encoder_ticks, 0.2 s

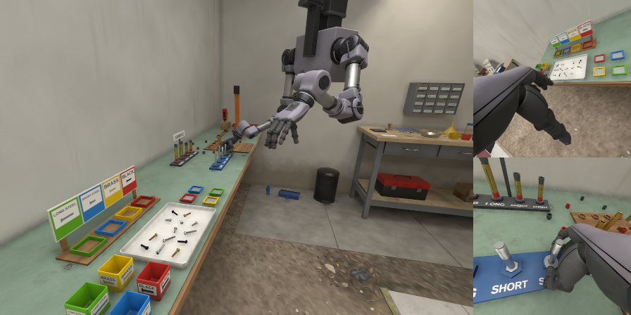R joints -4 0 75 -32 -46 94, 454 -326 14, 31 22 -92, 36 -93 -10, 15, tips 15 26 108, 23 67 109, 5 45 64, -12 42 58, -28 40 52. L joints 25 25 91 25 -79 1, 592 425 283, 0 0 -100, -100 0 0, 96, tips 15 12 123, 26 -105 124, 5 -106 125, -16 -106 122, -40 -102 103. Torso joints 647. Base. Camera 1080 1004 464, -45 -84 -31, -88 47 2
2008,2049,2902,1684,1525,3122,15,15,26,108,23,67,109,5,45,64,-12,42,58,-28,40,52,2327,2330,3087,2329,1152,2055,96,15,12,123,26,-105,124,5,-106,125,-16,-106,122,-40,-102,103,647,0,0,2048

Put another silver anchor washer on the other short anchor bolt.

1995,2047,2972,1707,1476,3083,20,15,21,108,23,72,109,5,44,67,-12,41,61,-28,39,54,2328,2330,3087,2329,1152,2055,96,15,12,123,26,-105,124,5,-106,125,-16,-106,122,-40,-102,103,647,0,0,2048
